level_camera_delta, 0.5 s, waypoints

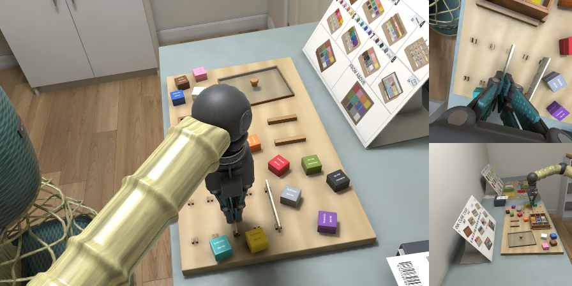R -30 617 441, 0 100 0, 99 0 14, 2. Camera 691, -7 71 70, 99 10 0

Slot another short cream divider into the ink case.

R479460566500545500498
